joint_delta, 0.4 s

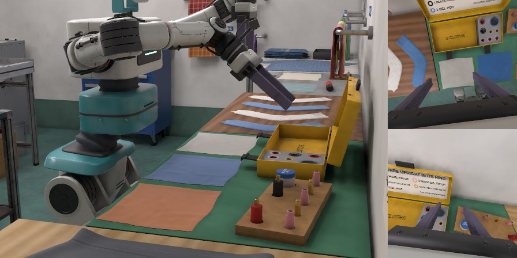R joints 107 49 -98 117 -125 72 -105, 590 -194 1015, 75 0 -66, 1 -100 0, 70. L joints 113 35 -78 97 -67 111 -112, 413 155 1092, 0 0 -100, 0 -100 0, 128. Torso joints 301. Base. Camera 740 -1544 1265, -28 93 -23, 96 28 -1

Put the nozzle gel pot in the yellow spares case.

R472523491403650484351500 B500500500
